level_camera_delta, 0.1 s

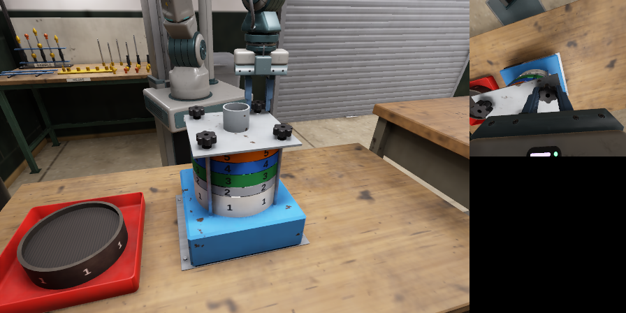R 55 190 574, 0 100 0, 100 0 6, 33. Base. Camera 461, 0 50 87, 100 -1 0

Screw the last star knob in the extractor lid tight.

R500500500500536500490 B500500500
